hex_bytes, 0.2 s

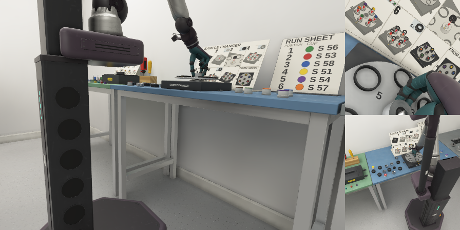R 123 -34 992, 0 100 0, 80 0 59, 34, tips 15 21 124, 24 69 125, 6 69 125, -10 43 55, -22 42 51. Base. Camera 861, 1 17 98, 100 -3 0

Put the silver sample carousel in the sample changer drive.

8017FC81A800800800CD78008008008047F27FE80481380C800800800800800800800800800
